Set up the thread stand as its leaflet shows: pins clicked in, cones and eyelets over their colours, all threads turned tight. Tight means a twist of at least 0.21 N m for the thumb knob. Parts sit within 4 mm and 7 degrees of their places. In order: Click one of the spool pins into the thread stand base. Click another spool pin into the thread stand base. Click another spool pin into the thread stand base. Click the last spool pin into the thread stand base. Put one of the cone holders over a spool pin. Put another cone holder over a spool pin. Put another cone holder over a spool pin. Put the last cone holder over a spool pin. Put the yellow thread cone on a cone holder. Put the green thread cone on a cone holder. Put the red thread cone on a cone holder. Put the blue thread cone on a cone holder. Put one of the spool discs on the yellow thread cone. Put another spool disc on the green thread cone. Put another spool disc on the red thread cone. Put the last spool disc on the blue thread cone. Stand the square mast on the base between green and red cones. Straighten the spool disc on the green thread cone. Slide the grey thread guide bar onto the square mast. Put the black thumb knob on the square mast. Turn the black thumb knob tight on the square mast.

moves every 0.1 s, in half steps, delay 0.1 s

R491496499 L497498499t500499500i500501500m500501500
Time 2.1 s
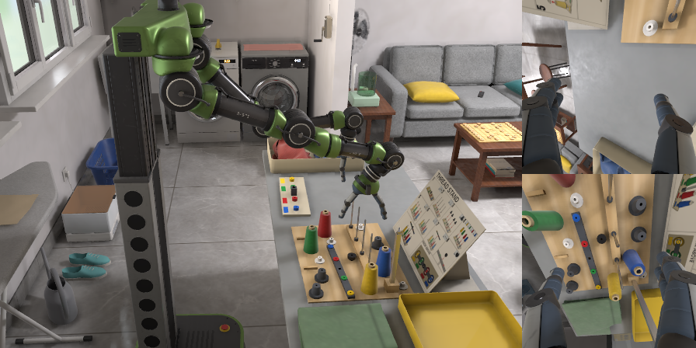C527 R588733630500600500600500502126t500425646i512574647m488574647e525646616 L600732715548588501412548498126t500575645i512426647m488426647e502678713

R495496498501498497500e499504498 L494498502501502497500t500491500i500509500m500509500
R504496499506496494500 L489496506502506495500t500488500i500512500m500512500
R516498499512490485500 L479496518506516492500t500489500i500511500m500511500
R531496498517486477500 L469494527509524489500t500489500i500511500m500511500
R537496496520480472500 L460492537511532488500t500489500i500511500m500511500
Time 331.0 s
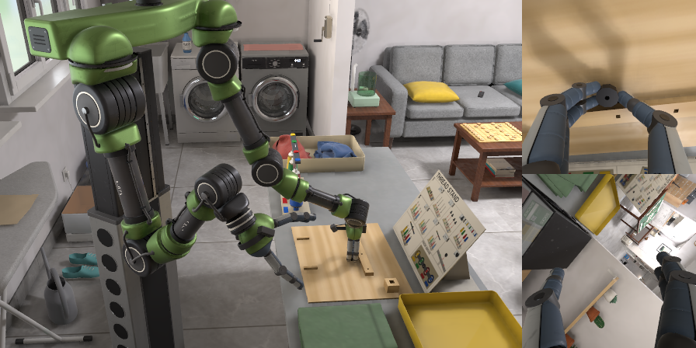C527 R521661477584550523518435574126t500425646i512574647m488574647e429685511 L582778633500600500515500599023t500520644i512480646m488479646e504680617

hold
L498482501
L497464503500498500500
L491440524500492500500
L483422548500482500500
L473416575500472500500
L466420592500466500500
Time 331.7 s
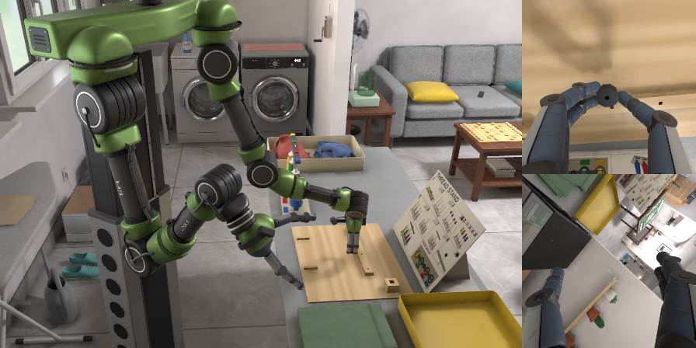C527 R522661476584550523518435574126t500425646i512574647m488574647e429685511 L582771635500600500513500599023t500520644i512480646m488479646e499682618

L463426602500462500500
L462430606500460500500
L463430608500460500500
L463430608501460502500
L463430608501458502500
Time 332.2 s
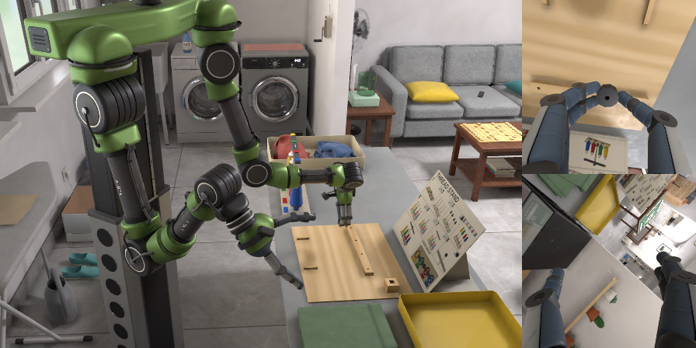C527 R521661477584550523518435574126t500425646i512574647m488574647e429685511 L574753658501600499483501599023t500520644i512480646m488479646e493683623

L462430606501458502500
L461432607502458499500
L461432609502460499500
L459434609501460502500
L459436609501460502500
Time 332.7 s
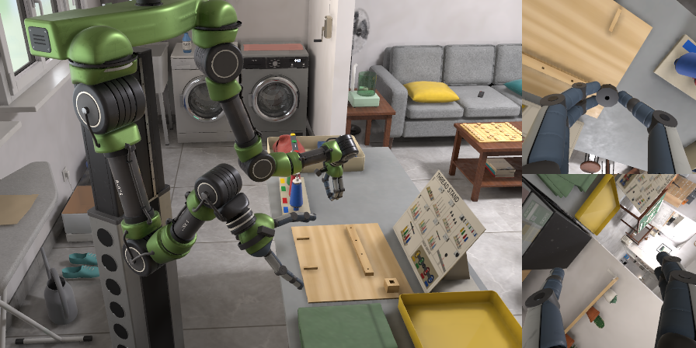C527 R522661477584550523518435574126t500425646i512574647m488574647e429685511 L567738682501600500454501589023t500520644i512480646m488479646e496682630

L457438610501460502500
L456440610500460500500
L453440609500460500500
L453442609500460500500
L451444610503460501500
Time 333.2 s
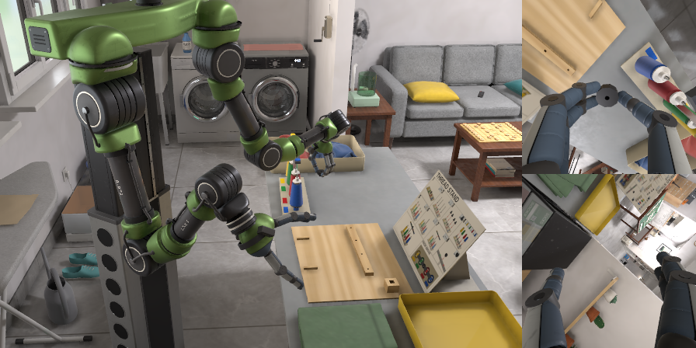C527 R522661477584550523518435574126t500425646i512574647m488574647e429685511 L558725706501600499429501571023t500520644i512480646m488479646e501677642

L450448612503460501500
L448450613501460502500
L448452613500460500500
L448452613500458500500
L447454611500460500500
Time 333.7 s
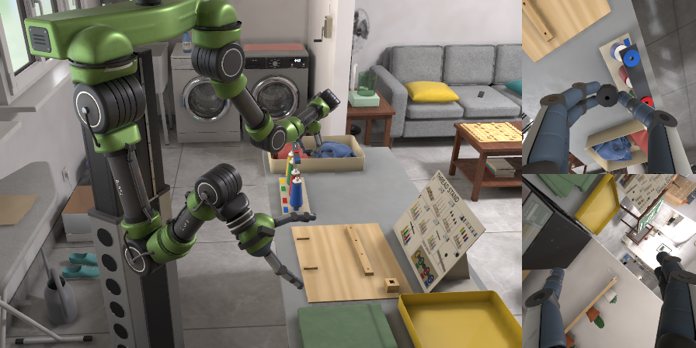C527 R522661477584550523518435574126t500425646i512574647m488574647e429685511 L548714730500600500411500546023t500520644i512480646m488479646e505669659

L447460611500460500500
L449470604502462499500
L460488579502470499500
L473506550502482499500
L486512522
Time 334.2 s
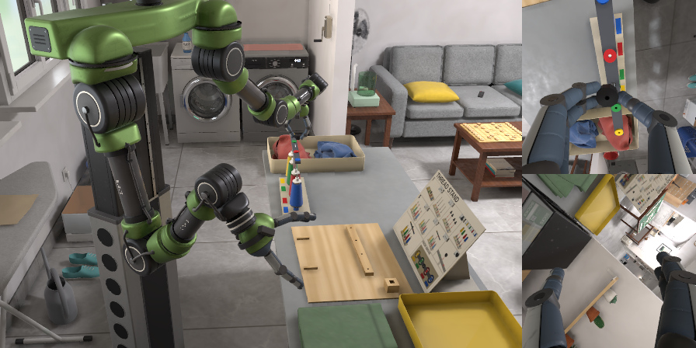C527 R522661477584550523518435574126t500425646i512574647m488574647e429685510 L538707754500600500402500519023t500520644i512480646m488479646e507653678

hold
hold
hold
L497498499500500500500
Lt500490497m500511496
